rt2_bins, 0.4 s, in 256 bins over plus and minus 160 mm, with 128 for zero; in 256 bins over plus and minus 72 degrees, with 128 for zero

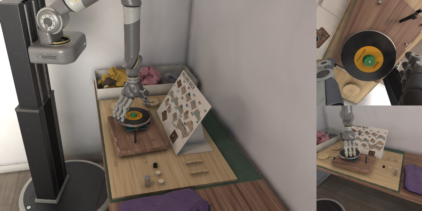R 432 -30 132, 2 -5 -100, -65 -76 2, 152, tips 0 -107 167, 30 104 169, 0 104 169, -30 104 169. Base. Camera 602 -1379 959, -3 87 -50, 100 5 3

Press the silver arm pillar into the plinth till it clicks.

0 138 93 146 128 129 123 0 128 128 128 128 128 128 128 128 128 128 128 128 128 128 128
